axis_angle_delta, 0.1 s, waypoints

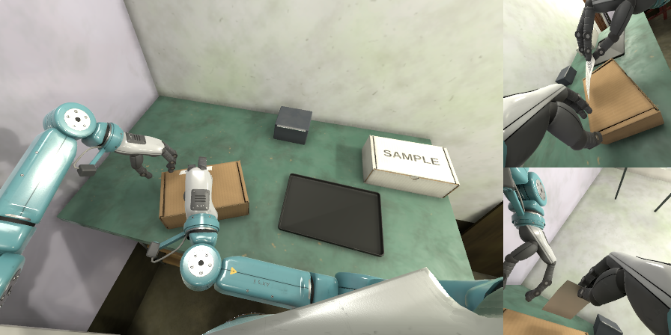R 457 24 186, 85 1 -53, 51 -28 81, 0, tips 15 41 124, 22 50 125, 4 55 125. L 533 124 128, 0 0 -100, -19 98 0, 40, tips 15 -19 124, 21 -74 125, 5 -74 126. Base. Head -15 52. Camera 111 -19 615, 60 -16 -79, -26 -97 0

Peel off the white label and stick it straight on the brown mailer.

right position: 0.1 0.0 0.0; rotation: -0.02 -0.70 -0.71 0.5; thumb: 0.2 1.0 -0.3; index: -0.2 -1.0 -0.4; middle: 0.0 -0.4 -0.2
left position: 0.0 0.0 0.0; rotation: 0.31 0.66 0.68 0.6; gripper: 3.9; thumb: -0.1 0.0 0.0; index: 0.0 0.0 0.1; middle: 0.0 0.0 0.0
base: 0.0 0.0 0.1
